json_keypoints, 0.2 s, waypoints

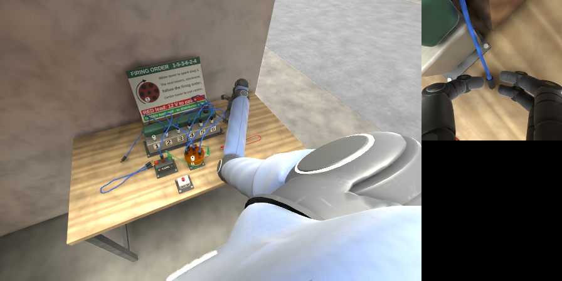R 770 -704 36, 18 19 -96, 49 -87 -8, 25, tips 0 -25 159, 15 23 160, -15 23 160. Base. Head -38 50. Camera 117 -56 899, 50 -40 -77, -62 -78 0
{"arm": {"points": [749.0, -727.3, 151.5, 759.2, -684.3, 37.6, 781.6, -723.7, 33.9], "thumb": [0.0, -24.6, 158.6], "index": [15.2, 23.2, 160.1], "middle": [-15.2, 23.5, 160.2]}, "base": [0.0, 0.0, 0.000], "head": [-0.669, 0.869]}

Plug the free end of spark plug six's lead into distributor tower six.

{"arm": {"points": [733.6, -740.3, 139.4, 757.1, -682.8, 34.2, 785.6, -718.4, 31.0], "thumb": [0.0, -24.8, 158.7], "index": [15.2, 23.4, 160.2], "middle": [-15.2, 23.7, 160.3]}, "base": [-0.1, 0.0, 0.000]}
